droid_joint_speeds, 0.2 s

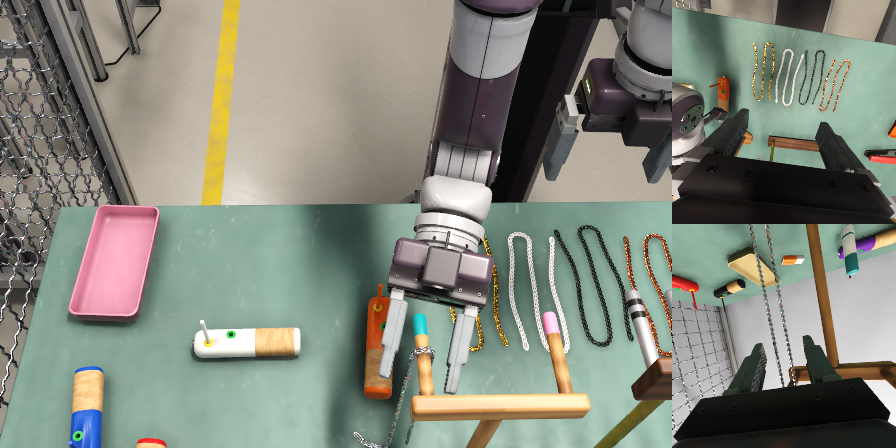R joints 1 47 45 80 12 -62 -1, 612 -243 223, 92 -21 -34, 23 97 1, 52. L joints -35 39 2 101 0 38 35, 411 -54 299, 0 0 -100, 0 100 0, 94. Torso joints 872. Camera 873 -324 838, -57 0 -82, -3 100 1

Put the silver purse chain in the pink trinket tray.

[0.00, -0.01, 0.00, 0.01, 0.00, 0.01, 0.00, 0.87, 0.00, 0.00, 0.00, 0.00, 0.00, 0.00, 0.00, 0.00, 0.000]
